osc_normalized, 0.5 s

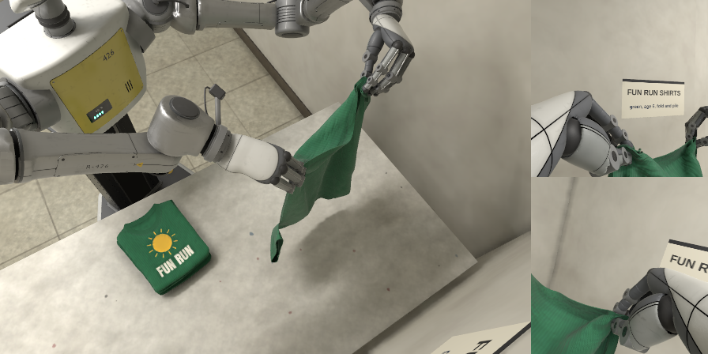R 675 14 532, 39 39 -83, 90 1 43, 0, tips 20 55 130, 25 65 137, 5 58 134, -11 54 132. L 699 249 582, 7 -79 -61, -81 31 -50, 0, tips 17 -43 135, 26 -57 136, 5 -54 136, -12 -52 132. Base. Camera 817 -301 1165, -25 39 -89, 81 58 3

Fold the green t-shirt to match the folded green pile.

[-0.007, -0.076, 0.210, -0.030, -0.077, -0.276, 1.00, 0.000, 0.000, 0.000, 0.000, 0.000, 0.000, 0.000, 0.000, 0.000, 0.000, 0.000, 0.000, 0.107, 0.055, -0.041, 0.012, -0.077, 0.193, 1.00, 0.000, 0.000, 0.000, 0.000, 0.000, 0.000, 0.000, 0.000, 0.000, 0.000, 0.000, 0.000, 0.000, 0.000, 0.000]
